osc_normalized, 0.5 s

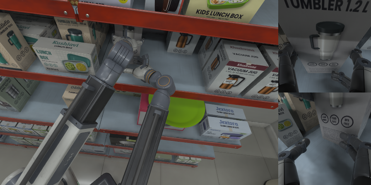R 604 392 394, 1 97 -25, 99 -4 -10, 68, tips 0 -43 145, 12 42 146, -12 42 146. L 641 443 482, 65 67 -36, 72 -70 1, 113, tips 0 64 148, 12 -66 148, -12 -66 149. Camera 274 -25 869, 43 42 -80, 77 -64 8

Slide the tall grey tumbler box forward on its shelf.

[-0.026, 0.003, 0.120, -0.002, 0.042, 0.008, -0.08, 0.000, 0.000, 0.000, 0.000, 0.000, 0.000, 0.000, 0.000, 0.000, -0.068, -0.043, 0.117, 0.000, 0.000, 0.000, -0.56, 0.000, 0.000, 0.000, 0.000, 0.000, 0.000, 0.000, 0.000, 0.000]
